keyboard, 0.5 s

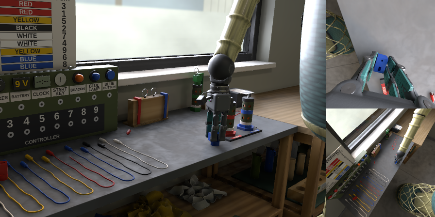R 197 384 1195, 0 100 0, -26 0 97, 30. Base. Camera 423, 1 24 97, 100 -5 0

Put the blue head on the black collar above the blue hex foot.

> d1 r11 x29
